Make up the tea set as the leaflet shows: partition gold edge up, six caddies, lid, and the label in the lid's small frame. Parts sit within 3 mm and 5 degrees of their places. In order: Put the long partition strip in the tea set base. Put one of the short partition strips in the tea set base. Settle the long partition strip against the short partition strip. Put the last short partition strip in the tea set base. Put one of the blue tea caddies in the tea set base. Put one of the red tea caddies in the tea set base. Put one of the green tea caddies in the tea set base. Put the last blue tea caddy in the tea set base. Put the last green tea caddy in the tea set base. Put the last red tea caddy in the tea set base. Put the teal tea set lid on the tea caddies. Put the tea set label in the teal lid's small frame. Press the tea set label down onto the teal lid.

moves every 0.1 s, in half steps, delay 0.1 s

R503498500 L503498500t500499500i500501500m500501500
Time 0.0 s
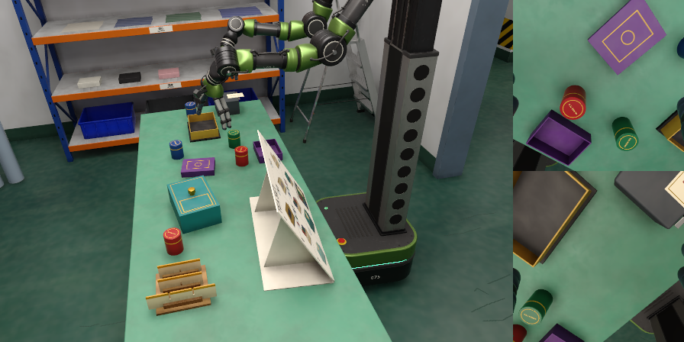C533 R456664695489599498555507583126t500425646i512574647m488574647e558613715 L452658586490600500427493568126t500575645i512426647m488426647e555602595

L519484494494506501500t500491500i500509500m500509500
L544462485483516502500t500488500i500512500m500512500
L577440470470530503500t500489500i500511500m500511500
L605428459458542503500t500489500i500511500m500511500
L626428451450548503500t500489500i500511500m500511500
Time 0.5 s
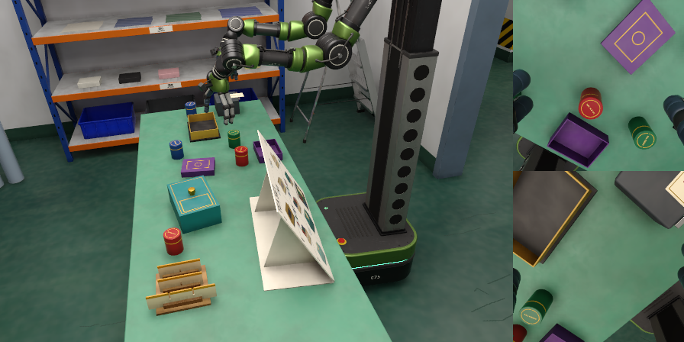C533 R456664695490599498555507583126t500425646i512574647m488574647e558613715 L459652583488599491435499576106t500562646i512439647m488439647e560605596

L635432446447552501500t500489500i500511500m500511500
L639440444446554500500t500489500i500511500m500511500
L637446442445554497500t500497500i500502500m500502500
L637452442445554494500t500486499i500511500m500511500
L637456442444552491500t500499500i500501500m500501500
